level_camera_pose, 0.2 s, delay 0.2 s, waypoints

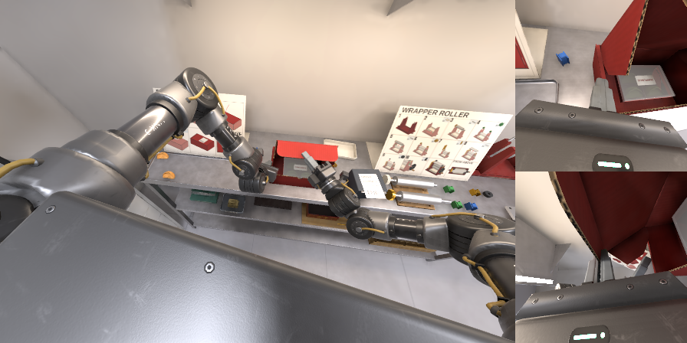R 176 524 411, -51 -10 86, 2 99 13, 2. L 52 636 455, 33 55 76, 92 -1 -39, 0. Base. Head 17 57. Camera 729, 0 84 55, 100 0 0
R544631353449490586502599513002 L513659364533555576592499461000 B500500500 E500500

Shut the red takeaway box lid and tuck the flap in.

R544635355449471581505593537014 L513661364532557576592500461000
